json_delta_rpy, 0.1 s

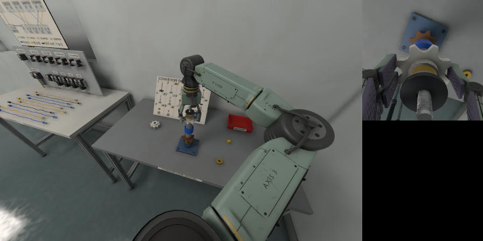R 708 -81 225, 1 0 -100, 1 -100 0, 68. Base. Camera 241 -6 604, 76 -5 -65, -7 -100 0

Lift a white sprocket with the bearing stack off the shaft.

{"arm": {"position": {"x": 0.0, "y": 0.1, "z": 4.0}, "grip": 0.49}}
